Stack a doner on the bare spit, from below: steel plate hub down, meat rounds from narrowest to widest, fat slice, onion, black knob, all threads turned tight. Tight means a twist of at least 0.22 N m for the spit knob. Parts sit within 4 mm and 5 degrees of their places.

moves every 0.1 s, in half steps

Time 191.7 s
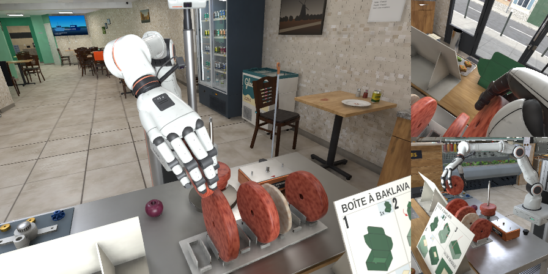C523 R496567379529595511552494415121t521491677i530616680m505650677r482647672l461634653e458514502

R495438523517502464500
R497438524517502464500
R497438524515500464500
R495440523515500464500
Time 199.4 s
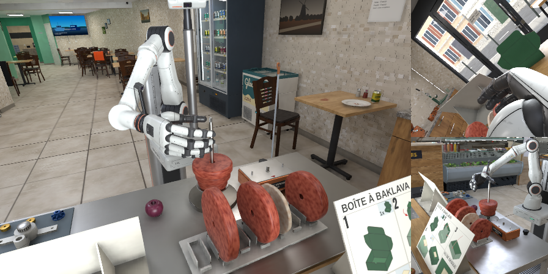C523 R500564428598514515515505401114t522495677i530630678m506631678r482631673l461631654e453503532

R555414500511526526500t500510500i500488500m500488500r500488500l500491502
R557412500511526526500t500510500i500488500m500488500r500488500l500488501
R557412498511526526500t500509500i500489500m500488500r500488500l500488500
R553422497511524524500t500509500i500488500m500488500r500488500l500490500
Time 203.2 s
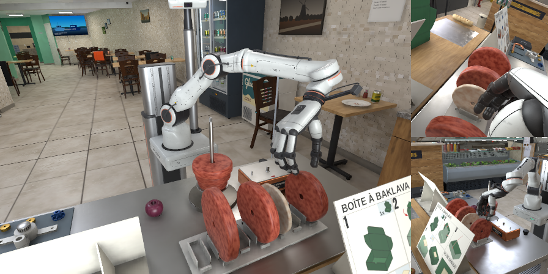C523 R573593415511597477409501458058t521527677i530606678m506606678r482607673l461610655e510529510

R498500500
R498516498500500502500
R499536496
R501552490
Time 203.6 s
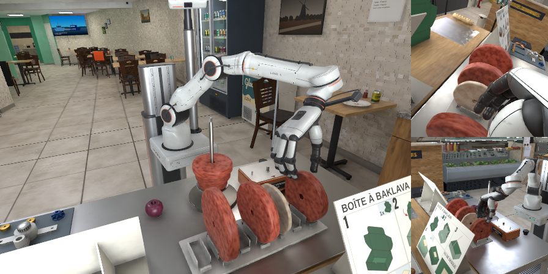C523 R573599414510597477409500458058t521527677i530606678m506606678r482607673l461610655e511531509

R504554488
R503546490
R501532492
R499514496
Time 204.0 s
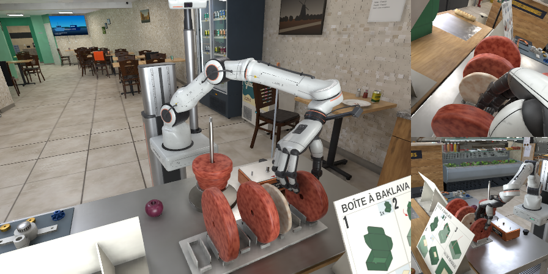C523 R574608412510597477409500458058t521527677i530606678m506606678r482607673l461610655e513534507

hold
hold
Rt500503500i500498500m500497500r500497500l500498500
Rt500505500i500495500m500495500r500495500l500496500
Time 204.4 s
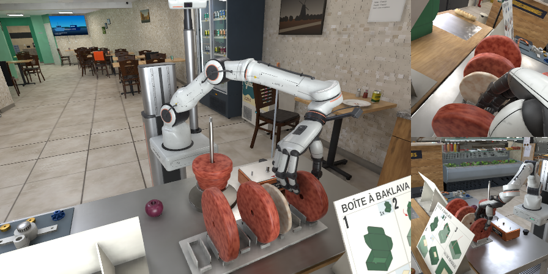C523 R574608412511597477409500458055t522528677i530605678m506605678r482605673l461609655e513534507

Rt500505500m500495500r500495500l500496500
Rt500505500i500495500m500495500r500495500l500496500
Rt500504500i500495500m500495500r500495500l500496500
Rt500504500i500495500m500495500r500495500l500496500
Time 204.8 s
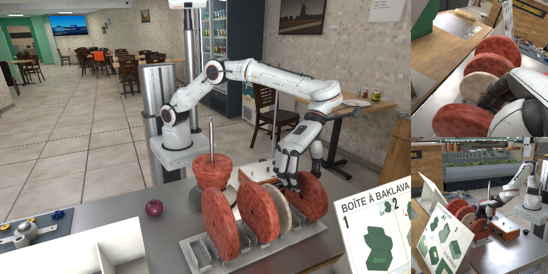C523 R574608412511597477409500458043t522534677i529598678m506598678r482598673l461603655e513534507

Rt500505500i500495500m500495500r500495500l500495500
Rt500505500i500495500m500495500r500495500l500495500
Rt500505500i500495500m500495500r500495500l500495500
Rt499505500i500495500m500495500r500495500l500495500
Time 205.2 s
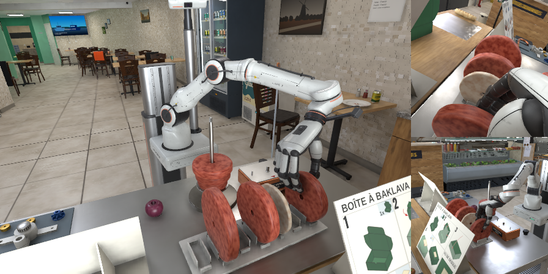C523 R574608412511597477409500458030t522540677i529592678m506591678r482592673l461597655e513534507

Rt499505500i500495500m500495500r500495500l500495500
Rt500505500i500495500m500501500r500495500l500495500
Rt501511497i500495499m500498499r500498499l500494500
Rt502523493i500490497m500495498r500497499
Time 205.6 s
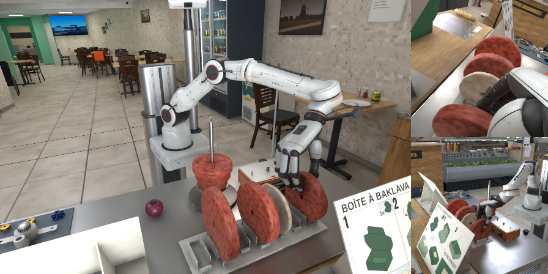C523 R574608412511597477409500458026t522543677i530589679m506590678r482589673l461590655e513534507

Rt503531489i499485494m500492497r501495498
Rr501496499
Rt502531489i499482494m501490497r501496499l500497500
hold
hold
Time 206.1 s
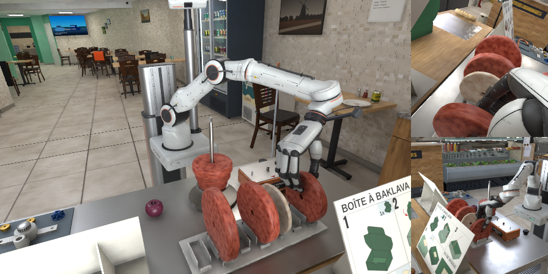C523 R574609412510597477409500458024t522544677i529589678m506589678r483588673l461587656e513534507

hold
hold
R498496502
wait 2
R495476507
R492454511
R490428517
R485410522
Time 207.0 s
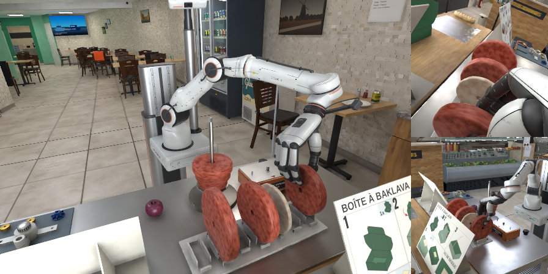C523 R573601414510597477409500458024t522544677i529590678m506589678r483588673l461586656e511531509

R475400523503500492500
R461402521506500485500
R443412518509500477500
R433424517510500471500
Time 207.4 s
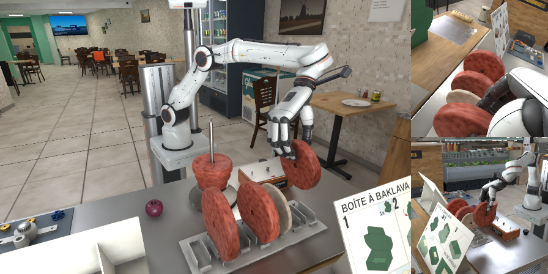C523 R567582418520596480410511458024t523544677i529590678m506589678r483588673l461586655e500520514

R427430514513500467500
R429434514513500465500
R432436513513500467500
R429436514515500468500t500530489r500496499l501499499
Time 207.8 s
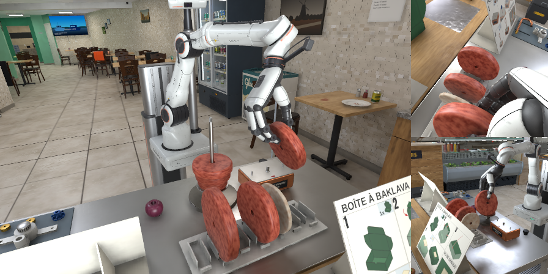C523 R554568421544589489416537460024t523544677i529590678m506589678r483588673l461586655e482509522

R429436514515500468500
R429438514513500467500
R429440514513500467500
R431440515513500467500
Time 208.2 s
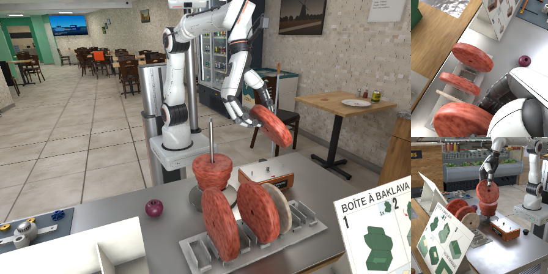C523 R540555425565576498428561466024t523544677i529590678m506589678r482587673l462586655e468504530

R433440515513500467500
R433442515515500468500
R431444517515498468500
R435448515513498467500
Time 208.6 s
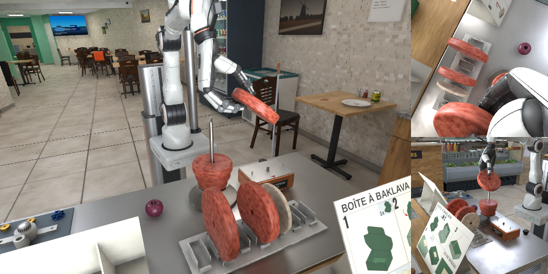C523 R527542428582557505446580473024t523544676i529590678m506589678r482587673l462586655e462502535

R435452515513500465500
R435458517513500465500t499530489i500481494l499501500
R435468517513498465500
R439482516515498468500
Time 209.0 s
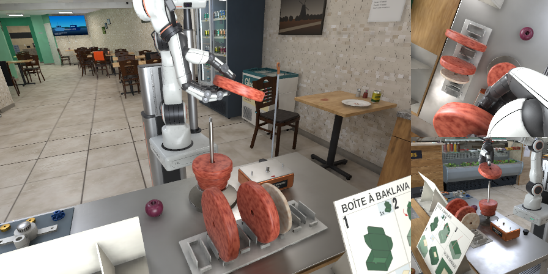C523 R514532431594534509468593481024t523544676i530590678m506589678r482588673l461587655e458502538

R440498514515498468500
R441518516515498466500
R441548516515498464500
R443570514513500465500
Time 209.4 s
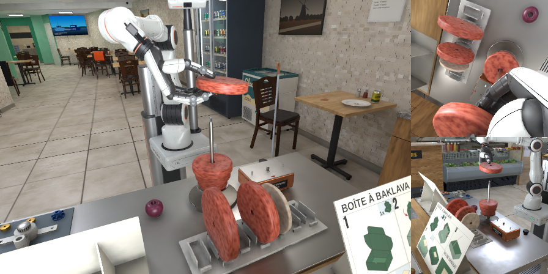C523 R502534434599509512492599491024t523544676i530590678m506589678r482588673l461587655e456502537

R454576512512500473500
R468568510508498483500
R485556506505498491500
R495544503
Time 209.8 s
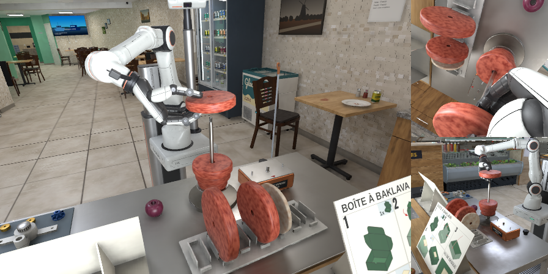C523 R494549435599493512507600497024t523544676i530590678m506589678r482588673l461587655e454503533

R499522504
R499506504500500500500
hold
hold
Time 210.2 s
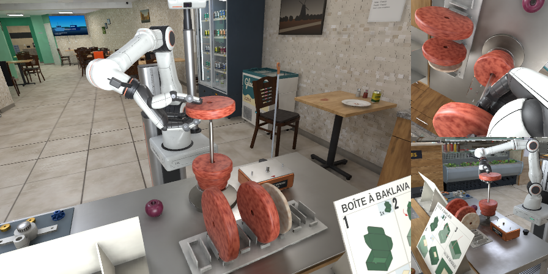C523 R494552436599493512507600497024t523544676i530590678m506589678r482588673l461587655e454503532

R502496502t498529489r501495498l500499500
hold
R502496502
R504496503500500498500
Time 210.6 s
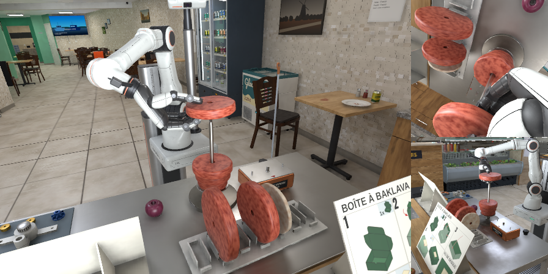C523 R494552436599493512507600497024t522544676i530590678m506589678r483587673l461586655e454503532

hold
hold
R500498502
hold
R500500502500500500500
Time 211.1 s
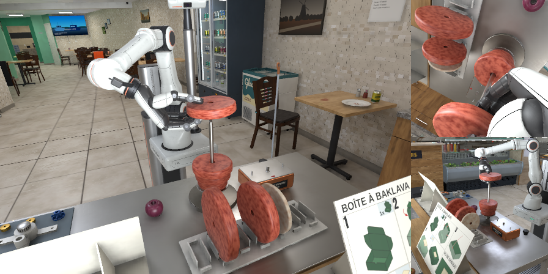C523 R494552436599493512507600497024t522544676i530590678m506589678r483587673l461586655e454503532

R496508497497500506500
R497514495497500508500
R498518498497500506500
R500520500
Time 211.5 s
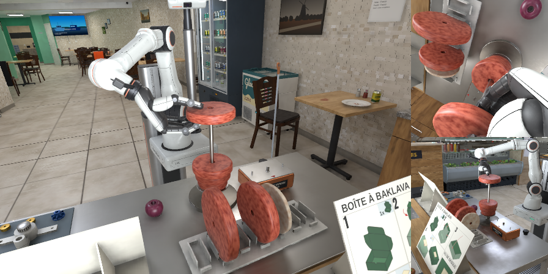C523 R494557435599499512502600495024t522544676i530590678m506589678r483587673l461586655e454503532

R500518502
R500518502
R500516502
R500520502t497529490r500496499l501499500
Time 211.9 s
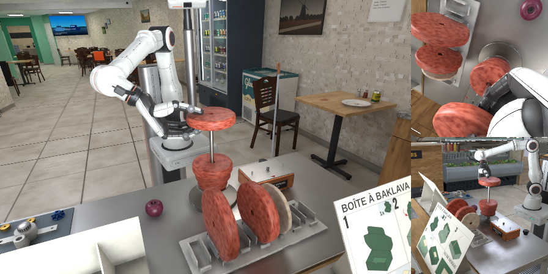C523 R494561435599499512502600495024t522544676i530590678m506589678r483587673l461586655e454503531

R500526502
R500538502
R498556502
R500566502
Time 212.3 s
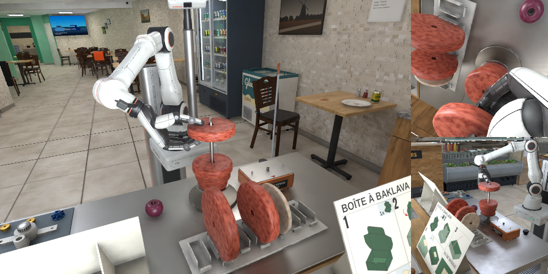C523 R494572435599499512502600495024t522544676i530589678m506589678r482588673l461586655e453504529

R500556502
R500540502
R500526502
R500518502
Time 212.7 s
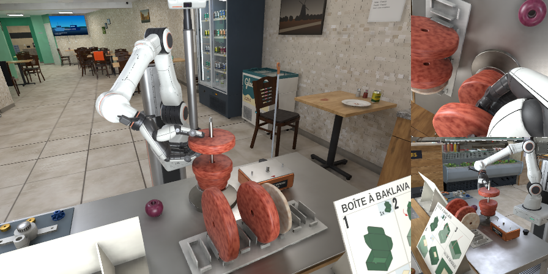C523 R494581435599498512502600495024t522544676i530589678m506589678r482588673l461586655e452505525

R500506502
R500500502
hold
hold
R498498502501500506500t498518495i500489497m500494498r500497499
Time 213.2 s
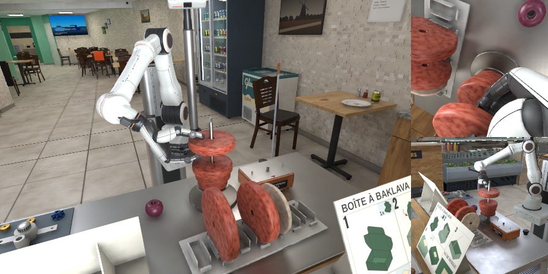C523 R494582435599499512502600495024t522544676i530589678m506589678r482588673l461586655e452505525

R496498501501500510500t500503500i500498500m500499500r500499500l500499500
R496496501500500512500t500499500i500501500m500501500r500501500l500501500
R494498501500500512500i500501500m500502500r500502500l500502500
R494500501500500514500t500498499i500501499m500502499r500502500l500503500
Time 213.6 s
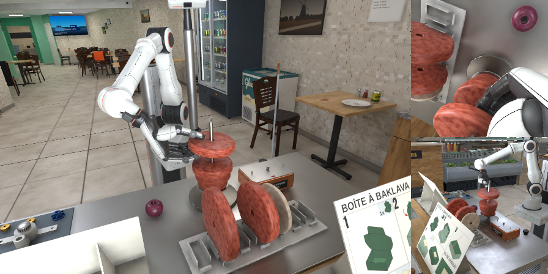C523 R493582435599508512493600495028t522542677i530592679m506591679r482589673l461587655e453504527

R494500501502500514500i500501499m500502499r500502500l500503500
R494500501502500514500t500493500i500506499m500506499r500509499l501507500
R494500501500500514500t500490500i500510499m500510499r501511499l500511500
R494498501500500514500i499509500m500510500r501511499l500513500
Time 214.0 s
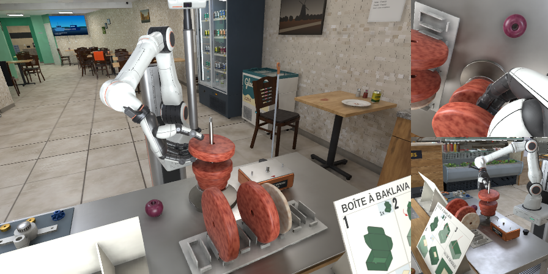C523 R492583435598519512482598496043t522536676i530601678m506600678r482599673l462596655e454503529

R496498501500500514500i499505500m500506500r500504500l499509500
R496500499500500514500
R494500499500500514500i500499500m500499500
R494502501500500514500i500497500m500498500r500498500
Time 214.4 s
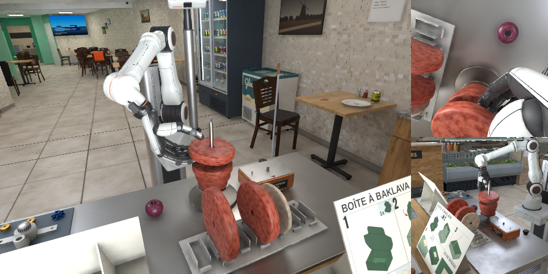C523 R491584434595529512472596496054t522531676i529607678m506606678r482605673l461605655e455503531

R494504501500500514500i500496500m500497500r500497500
R494508501500500514500m500497500r500497500
R494508499498500514500i501497500m500497500r500497499
R496508501498500514500i501497500r500497499
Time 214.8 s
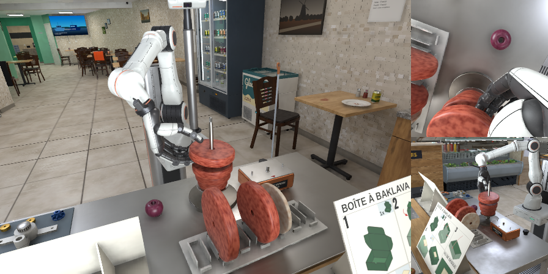C523 R490587434592538511462592495051t522531676i530604678m506603678r482603673l461605655e456503532

R494508501498500514500t499501500m500498499
R488512500498500512500i500498499
R484516500499500508500m500499500
R482520500
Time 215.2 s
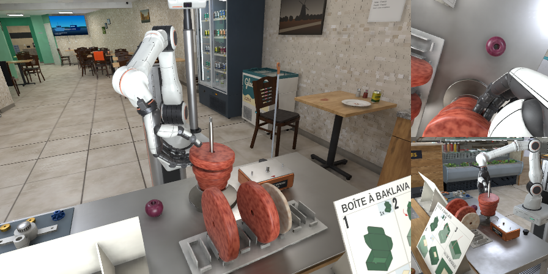C523 R487590434588546511455589494048t521532676i530601677m506602678r482601672l461605655e456503533

R482522500500500502500r500501500
R476520499
R470512498i499500500
R460504498i500500501
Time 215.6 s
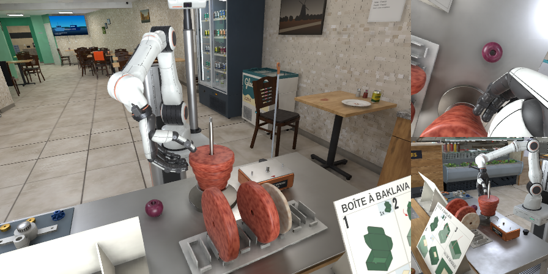C523 R482594433588546511454589494048t521532676i530601677m506601678r482601672l461605655e455503531

R458498496
R472496498
hold
hold
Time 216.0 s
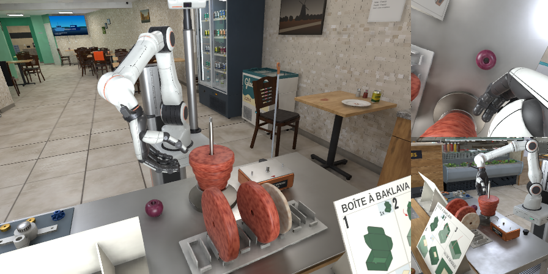C523 R476594433588546511454589494048t521532676i530601678m506601678r482601672l461605655e454503530

hold
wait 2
R500500500
R498500500
hold
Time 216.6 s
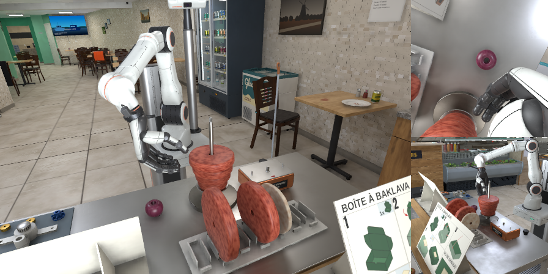C523 R476594433588547511454588494048t521532676i530601678m506601678r482601672l461605655e454503529

hold
hold
R490476501
R480452497500500502500t500497500i500503500m500503500r500504500l500503500
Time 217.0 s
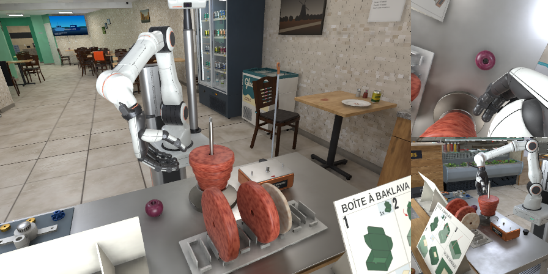C523 R475591432588547511454588494048t521532676i530601678m506601678r482602672l461605655e454503530

R488430484495500509500t500495500i500505500m500505500r500505500l500505500
R510422473491498519500
R541432465487494524500
R566450461484494528500
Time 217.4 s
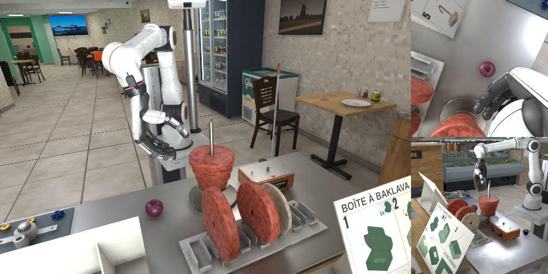C523 R478578426580560509441580487058t521527676i530606678m506606678r482606672l461609655e456503533

R576462460484494528500
R580466461482494528500
R578476460482496528500
R576484462482496528500
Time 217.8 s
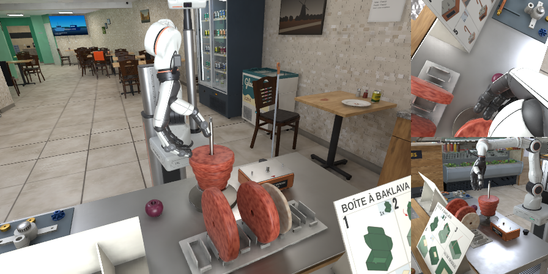C523 R494573417564577503426562475058t521527676i530606678m506606678r482606672l461609655e460503531

R578492462482496528500
R580500461482494528500
R578510462482494526500
R578518462482494526500
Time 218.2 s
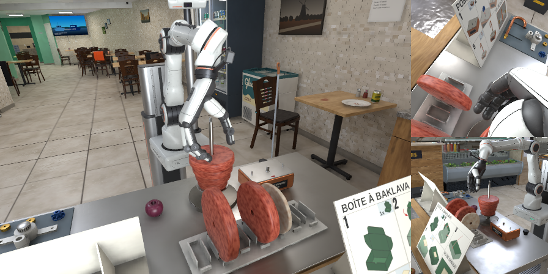C523 R510574408545589495416541465058t521527676i530606678m506606678r482606672l461609655e467505525

R578524462482496528500
R576530462482496528500
R574538464483494524500
R567546465485494522500
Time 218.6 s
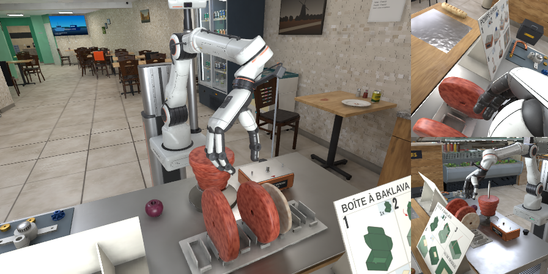C523 R524581401528595487411520458058t521527676i530606678m506606678r482606672l461609655e478510515

R544548474490498515500
R521544483493500505500
R501526492
R496508499
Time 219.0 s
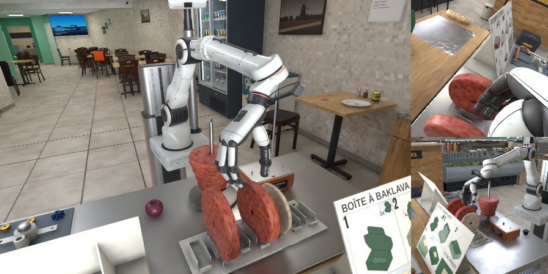C523 R531590396521596482411511456058t521527676i530606678m506606678r482606672l461609655e485514510

hold
hold
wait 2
R496498501
hold
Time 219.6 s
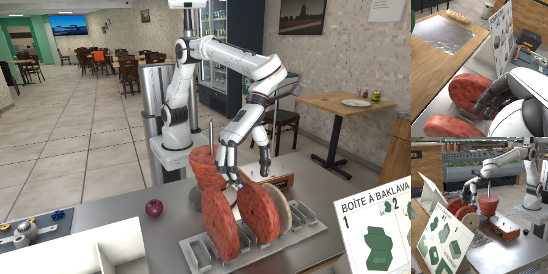C523 R530590396521596482411512456058t521527676i530606678m506606678r482606672l461609655e484514511

R496498501
hold
hold
hold
R502518500500498500500
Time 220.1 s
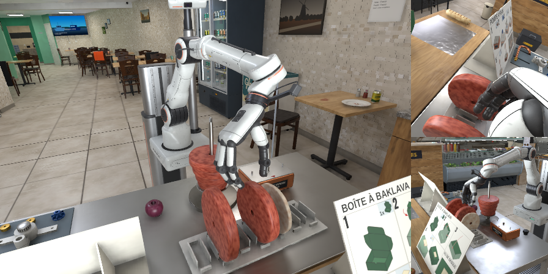C523 R530590396521596482411512456058t521527676i530606678m506606678r482606672l461609655e484514511

R505542497
R505560491
R506560487
R504550488
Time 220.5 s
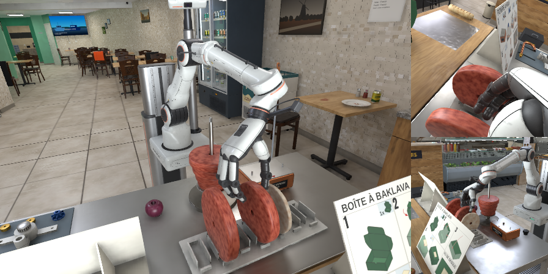C523 R532601394521596482411512456058t521527676i530606678m506606678r482606672l461609655e486516508

R503536492
R500516498
hold
R498496502
